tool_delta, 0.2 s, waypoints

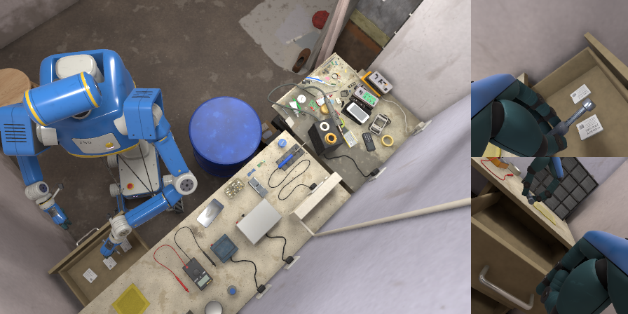R -690 1686 161, 19 94 -29, 51 -34 -79, 0, tips 21 44 80, 18 47 124, 6 44 75. L -467 1650 46, -4 100 -3, 58 5 82, 9, tips 15 -35 125, 21 -58 125, 4 -59 125. Base. Camera 1840, 6 96 29, 100 -6 0

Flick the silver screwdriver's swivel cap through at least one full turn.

R500485554500500500500t500500500i499501500m500500500 L506479522496498517491t501487496i499508497m499504498 B500500500
